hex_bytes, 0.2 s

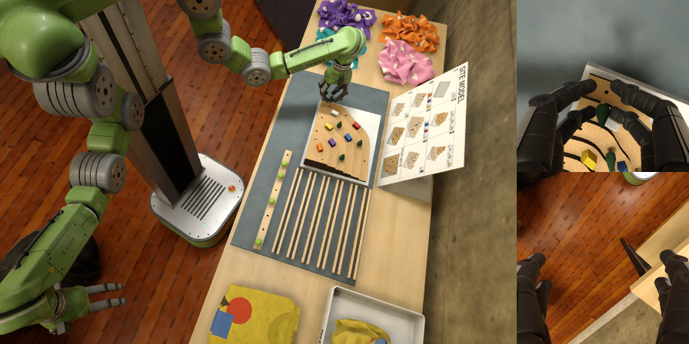R -393 806 19, 0 100 0, 91 0 41, 126, tips 18 -74 147, 18 74 147, -18 74 147, -18 -74 147. L 291 933 771, -1 100 -2, 100 1 5, 15, tips 19 16 147, 18 -15 146, -18 -15 147, -18 16 146. Base. Camera 1028, 1 90 43, 100 -1 0

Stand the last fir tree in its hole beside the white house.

8048037FD80080080000080080080080080080080080080080080080084582F86B7F481A817E18800800800800800800800800800800800800800800800
